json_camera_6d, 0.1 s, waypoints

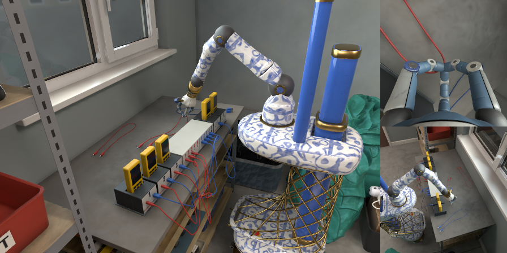R -43 -69 1612, -33 73 59, -2 -63 77, 0, tips 0 -6 134, 4 4 134, -6 6 133. Base. Camera 1501, -4 -88 -47
{"arm": {"position": [-0.043, -0.069, 1.612], "rotation": [-0.944, -0.246, -0.220, -0.015, -0.634, 0.773], "gripper": 0.000, "thumb": [0.000, -0.006, 0.134], "index": [0.004, 0.004, 0.134], "middle": [-0.006, 0.006, 0.133]}, "base": [0.000, 0.000, 0.000]}

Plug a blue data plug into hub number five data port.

{"arm": {"position": [-0.043, -0.069, 1.612], "rotation": [-0.944, -0.245, -0.220, -0.015, -0.634, 0.773], "gripper": 0.004, "thumb": [0.000, -0.023, 0.143], "index": [0.016, 0.009, 0.142], "middle": [-0.018, 0.011, 0.142]}, "base": [0.000, -0.001, 0.000]}
